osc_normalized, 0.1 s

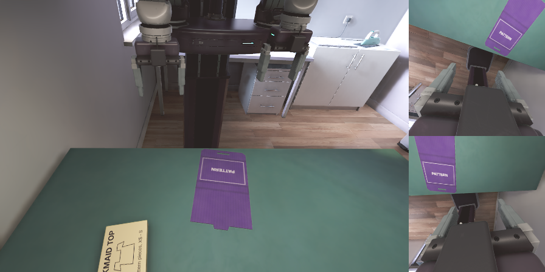R 336 -238 277, 0 0 -100, 0 -100 0, 94. L 333 96 307, 0 0 -100, 0 -100 0, 94. Base. Camera 814 -233 516, -74 19 -64, 20 98 6

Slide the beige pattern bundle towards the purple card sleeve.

[0.010, 0.002, -0.003, 0.000, 0.000, 0.000, -1.00, 0.010, 0.002, -0.003, 0.000, 0.000, 0.000, -1.00, 0.000, 0.000, 0.000]
